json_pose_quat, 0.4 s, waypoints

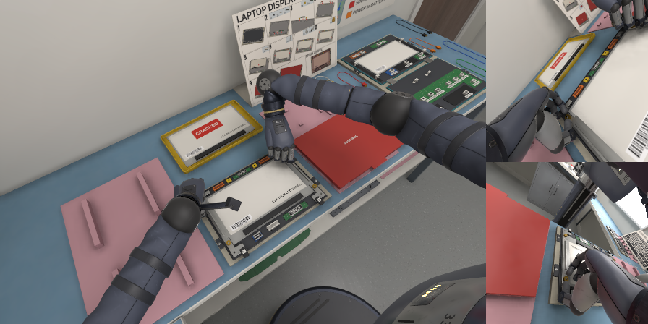R 542 -156 1, -6 3 -100, -93 37 7, 5, tips 18 32 106, 18 62 108, 6 43 74, -10 40 66, -22 39 60. L 554 122 0, 6 -3 -100, -90 44 -7, 4, tips 17 -33 106, 18 -61 108, 6 -43 74, -10 -40 66, -21 -39 60. Base. Camera 216 185 634, 50 -30 -82, -57 -82 -5
{"right": {"position": [0.542, -0.156, 0.001], "rotation": [0.017, 0.561, -0.827, -0.028], "gripper": 0.005, "thumb": [0.018, 0.032, 0.106], "index": [0.018, 0.062, 0.108], "middle": [0.006, 0.043, 0.074], "ring": [-0.010, 0.040, 0.066], "little": [-0.022, 0.039, 0.060]}, "left": {"position": [0.554, 0.122, 0.000], "rotation": [0.016, -0.530, 0.847, -0.029], "gripper": 0.004, "thumb": [0.017, -0.033, 0.106], "index": [0.018, -0.061, 0.108], "middle": [0.006, -0.043, 0.074], "ring": [-0.010, -0.040, 0.066], "little": [-0.021, -0.039, 0.060]}, "base": [0.000, 0.000, 0.000]}

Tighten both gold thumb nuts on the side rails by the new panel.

{"right": {"rotation": [0.017, 0.548, -0.836, -0.028], "gripper": 0.000, "thumb": [0.018, 0.037, 0.106], "index": [0.019, 0.057, 0.108], "middle": [0.006, 0.043, 0.075], "little": [-0.021, 0.039, 0.060]}, "left": {"rotation": [0.016, -0.519, 0.854, -0.029], "gripper": 0.000, "thumb": [0.017, -0.038, 0.106], "index": [0.019, -0.055, 0.107], "ring": [-0.010, -0.040, 0.065]}}
